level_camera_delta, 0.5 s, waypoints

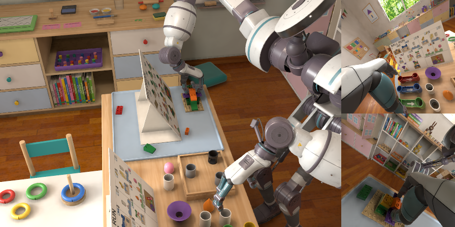R 94 1170 1635, 1 100 -4, 99 -1 12, 25, tips 22 26 153, 22 89 155, 9 54 91. L 190 982 807, 0 100 0, 86 0 52, 119, tips 22 14 152, 30 -130 154, 6 -130 154. Camera 1255, -1 63 78, 100 2 0

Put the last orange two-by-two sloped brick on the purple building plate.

R498494497527498505500t499501500i500501500m499501501 L500500500
